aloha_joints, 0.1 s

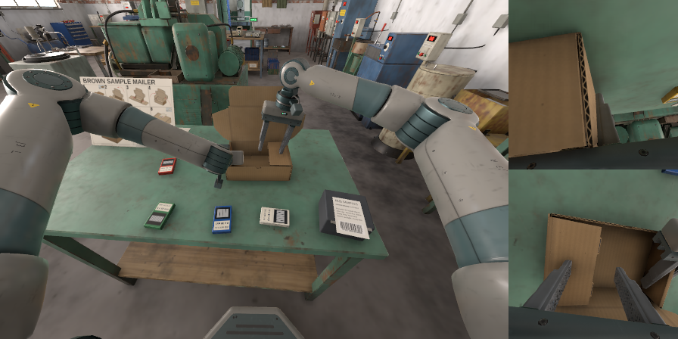R joints 94 24 -82 85 -82 90 -119, 661 -54 99, 0 19 -98, -2 98 19, 70. L joints 104 26 -123 119 32 -73 114, 704 111 25, 80 1 -60, -1 100 0, 9. Torso joints 553. Base. Head 1 43. Camera 138 1 483, 73 1 -69, 2 -100 0
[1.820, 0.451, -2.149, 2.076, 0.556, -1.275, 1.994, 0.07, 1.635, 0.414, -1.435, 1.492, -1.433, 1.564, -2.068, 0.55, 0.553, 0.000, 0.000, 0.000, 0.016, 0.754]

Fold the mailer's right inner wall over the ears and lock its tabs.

[1.804, 0.445, -2.157, 2.081, 0.508, -1.305, 2.021, 0.00, 1.647, 0.422, -1.464, 1.495, -1.452, 1.603, -2.075, 0.50, 0.552, 0.000, 0.000, -0.001, 0.016, 0.754]
